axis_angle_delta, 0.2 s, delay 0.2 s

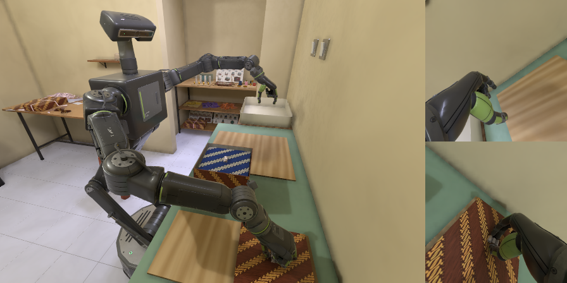R 662 -370 40, -1 1 -100, 100 2 -1, 21, tips 15 29 124, 24 65 125, 6 65 125, -10 40 66, -22 39 59. L 603 350 280, 1 0 -100, -100 -1 -1, 43, tips 15 -7 125, 15 -86 126, 6 -44 75, -10 -40 66, -21 -39 60. Base. Camera 574 -729 581, -22 85 -47, 97 25 0

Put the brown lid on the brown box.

right position: 0.0 -0.1 0.1; gripper: 0.7; thumb: 0.0 0.5 0.0; index: 0.0 -0.7 0.0; middle: 0.0 -0.8 0.0; ring: 0.0 0.0 0.0; little: 0.0 0.0 0.0
left position: 0.0 0.0 0.0; gripper: 4.2; index: 0.0 0.0 0.0; middle: 0.0 0.0 0.0; ring: 0.0 0.0 0.0; little: 0.0 0.0 0.0
base: 0.0 0.0 0.0
